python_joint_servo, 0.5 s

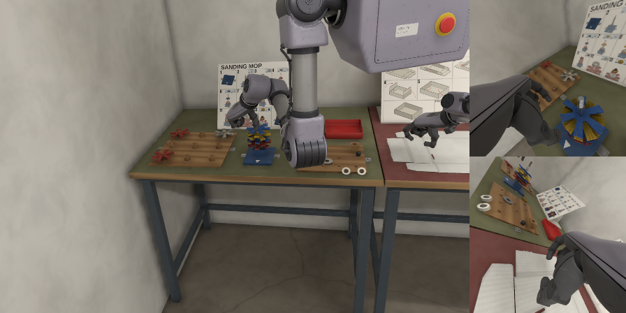R joints -51 13 128 32 -30 -40, 223 -260 846, 25 -1 -97, 84 50 21, 20, tips 15 22 108, 23 71 109, 5 44 74, -11 40 66, -27 38 59. L joints -15 3 123 -14 -73 56, 404 312 934, 21 -23 -95, -67 -74 3, 37, tips 15 -11 124, 24 -82 126, 5 -43 74, -11 -40 66, -27 -38 60. Torso joints 553. Base. Camera -841 524 1494, 87 -11 -47, -18 -98 -10
right.servo_j([-0.886, 0.221, 2.230, 0.550, -0.518, -0.705])
right.gripper.move(0.020)
right.move_thumb(0.015, 0.022, 0.108)
right.move_index(0.023, 0.071, 0.109)
right.move_middle(0.005, 0.044, 0.074)
right.move_ring(-0.011, 0.040, 0.066)
right.move_little(-0.027, 0.038, 0.059)
left.servo_j([-0.256, 0.045, 2.141, -0.248, -1.267, 0.974])
left.gripper.move(0.037)
left.move_thumb(0.015, -0.011, 0.124)
left.move_index(0.024, -0.082, 0.126)
left.move_middle(0.005, -0.043, 0.074)
left.move_ring(-0.011, -0.040, 0.066)
left.move_little(-0.027, -0.038, 0.060)
torso.move(0.553)
base.move(0.000, 0.000, 0.000)

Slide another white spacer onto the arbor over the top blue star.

right.servo_j([-0.886, 0.217, 2.230, 0.551, -0.519, -0.709])
right.move_index(0.023, 0.072, 0.109)
right.move_ring(-0.012, 0.040, 0.066)
left.servo_j([-0.259, 0.051, 2.142, -0.244, -1.268, 0.977])
left.move_thumb(0.015, -0.010, 0.124)
left.move_middle(0.005, -0.043, 0.073)
base.move(-0.052, 0.094, 0.143)
